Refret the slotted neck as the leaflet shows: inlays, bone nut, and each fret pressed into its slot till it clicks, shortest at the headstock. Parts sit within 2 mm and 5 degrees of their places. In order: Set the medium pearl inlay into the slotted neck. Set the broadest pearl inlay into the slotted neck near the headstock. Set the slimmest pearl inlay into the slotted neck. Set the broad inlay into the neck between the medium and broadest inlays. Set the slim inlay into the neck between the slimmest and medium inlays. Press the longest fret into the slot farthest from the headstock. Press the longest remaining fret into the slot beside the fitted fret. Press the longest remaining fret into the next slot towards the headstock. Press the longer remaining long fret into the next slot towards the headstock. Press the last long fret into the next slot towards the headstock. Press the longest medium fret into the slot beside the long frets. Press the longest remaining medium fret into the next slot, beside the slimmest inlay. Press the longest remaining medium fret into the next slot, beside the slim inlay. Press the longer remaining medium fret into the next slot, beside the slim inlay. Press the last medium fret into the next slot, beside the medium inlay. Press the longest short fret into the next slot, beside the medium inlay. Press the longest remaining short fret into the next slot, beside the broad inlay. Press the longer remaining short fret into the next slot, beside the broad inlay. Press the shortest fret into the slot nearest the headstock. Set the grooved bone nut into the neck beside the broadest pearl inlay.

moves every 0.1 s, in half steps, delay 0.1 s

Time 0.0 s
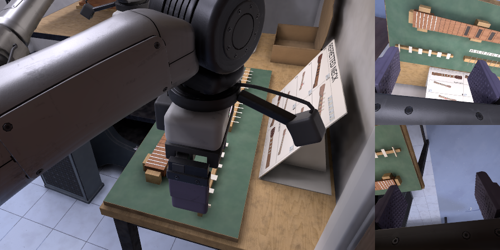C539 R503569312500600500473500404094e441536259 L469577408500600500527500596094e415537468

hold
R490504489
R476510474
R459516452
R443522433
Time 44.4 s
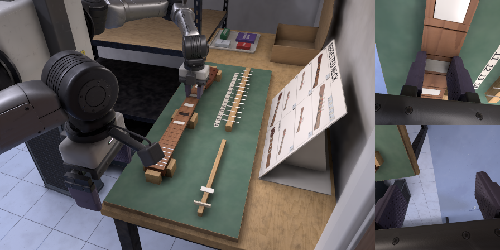C539 R464596331500600500472500404094e401558280 L503646474500600500595500470038e482590553

hold
hold
L500498500
L500492500
L500486500
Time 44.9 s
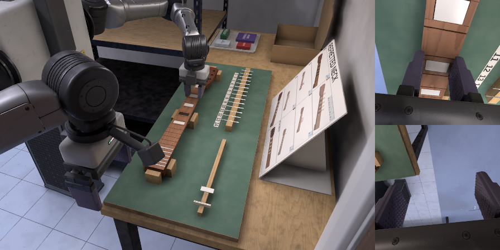C539 R464596331500600500472500404094e401558280 L502645475500600500595500470036e482589553

L501484498
L501488498
hold
hold
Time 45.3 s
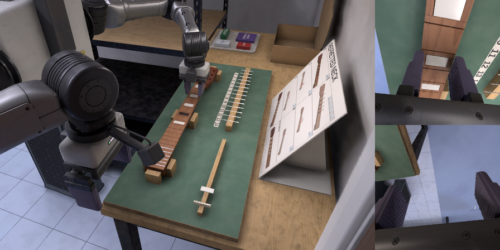C539 R464596331500600500472500404094e401558280 L503643474500600500595500470036e482589553

hold
L501500475500500500511
L504500446
L507498414503500499500
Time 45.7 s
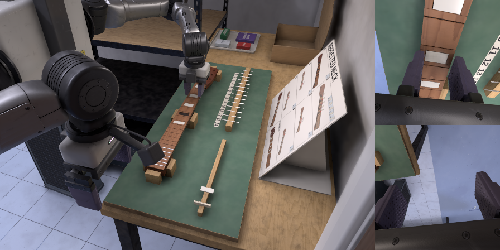C539 R464596332500600500472500404094e401558280 L503643469500600500595500470037e486590549

L509498396505500499500
L508498386507500497500e580518382
L508500386507500497500e571510381
L506500387507500497500e559512377
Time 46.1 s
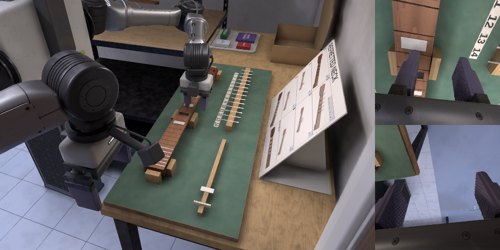C539 R464596331500600500472500404094e401558280 L505642447501600505595500470047e502594526

L508498388507500497500e548512377
L507498387507500497500e539508376
L507498387505500499500
L507500387505500499500
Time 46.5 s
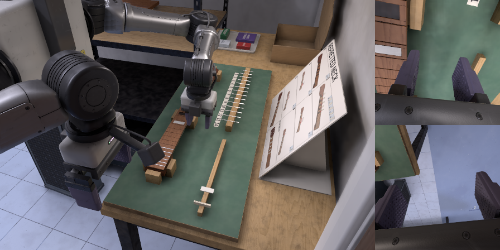C539 R464596331500600500472500404094e401558280 L506642423503599510595500470047e510596500

L508498388507500497500
L509498387507500497500
L509500387507500497500
L507500387507500497500
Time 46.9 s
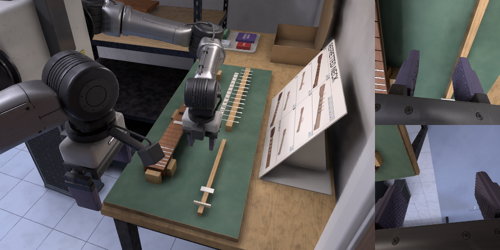C539 R464596331500600500472500404094e401558280 L508642399504599515595500470047e511596474

L508500388507502497500
L509510391505502496500
L508524400504500498500
L505540433503500499500
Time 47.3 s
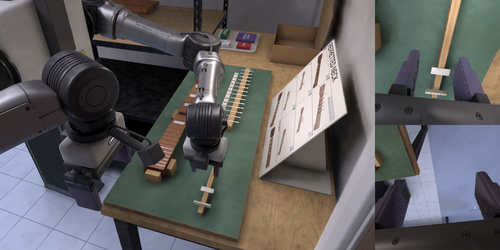C539 R464596331500600500472500404094e401558280 L509644377506598520595500470047e505596449

L502546469e481514465
L503532495
L502512501
L502502501
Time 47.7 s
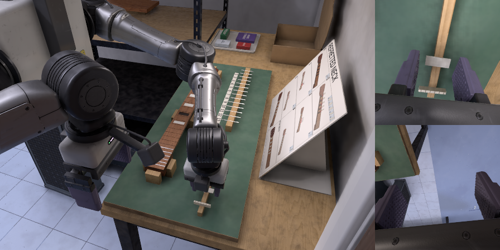C539 R464596332500600500472500404094e401558280 L510650373506598520595500470047e503598444

hold
L500502500500500500497
L500508500
L500512500
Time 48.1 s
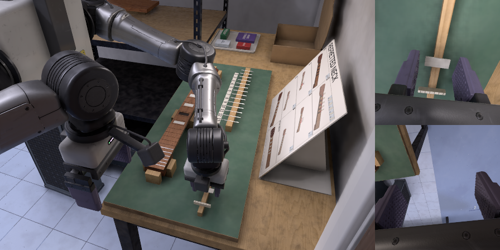C539 R464596331500600500472500404094e401558280 L510651373506598520595500470047e503598444

L500510500
L500506500
hold
hold
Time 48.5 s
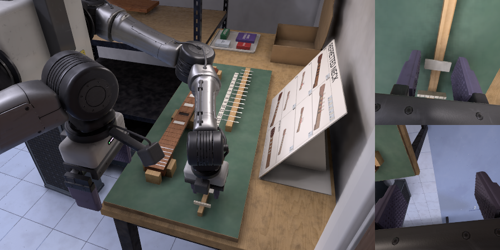C539 R464596331500600500472500404094e401558280 L510652373506598520595500470044e502599444

L500500500500500500483
hold
hold
hold
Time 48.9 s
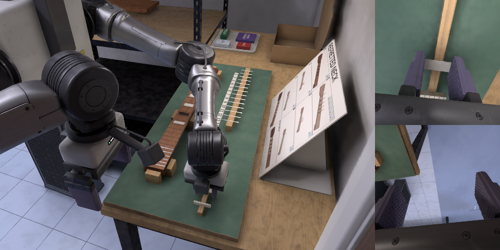C539 R464596331500600500472500404094e401558280 L510652373506598520595500470033e502599444

hold
L500500500500500500493
L500500500500500500504
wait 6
L500476504
L498452515498500499500
L491444546496500500500
L483456579493500503500
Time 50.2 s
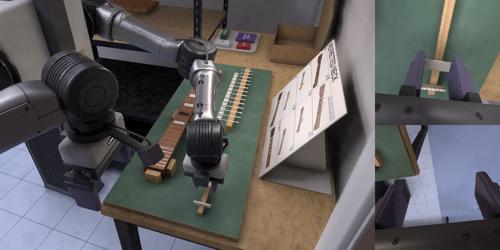C539 R464596331500600500472500404094e401558280 L509645376507598518595499469033e505596450

L478474603492500505500e536496612
L476492611492500505500
L475500613492498505500
L476502611492498505500
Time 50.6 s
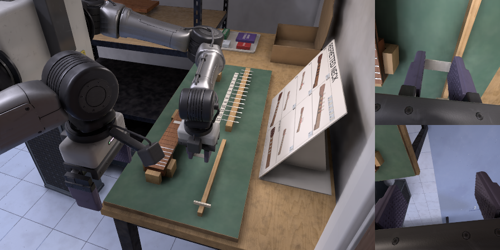C539 R464596331500600500472500404094e401558280 L504641398504599512595499470033e511596474

L476502611491500504500
L475502613491500504500
L475502613492500505500
L475502613492500505500
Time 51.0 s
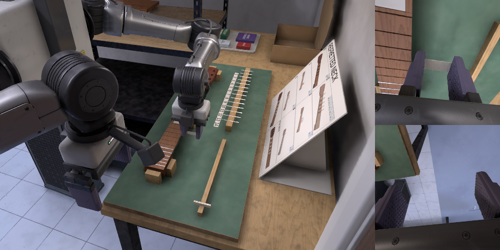C539 R464596331500600500472500404094e401558280 L499641422502600505595499470033e510598500

L476502611492500505500
L476504607493500503500
L481512582496500502500
L488518551
